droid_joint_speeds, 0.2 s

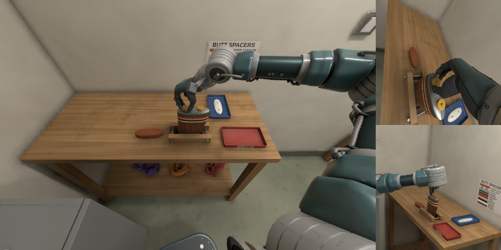R joints 121 59 -119 114 -91 46 -158, 539 -140 1001, 3 0 -100, 82 58 3, 21, tips 14 28 125, 24 64 125, 6 64 125, -10 43 56, -22 42 51. Torso joints 646. Base. Head -18 48. Camera 137 -20 1366, 63 -20 -75, -30 -95 1

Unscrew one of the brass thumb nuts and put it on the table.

[0.08, -0.02, -0.06, 0.03, -0.08, 0.02, 0.21, 0.76, 0.001, -0.005, 0.001, 0.001, 0.011, 0.001, 0.000, 0.011, 0.001, 0.000, 0.000, 0.000, 0.000, 0.000, 0.000, -0.004, 0.000, 0.001, 0.00, 0.00, 0.00]
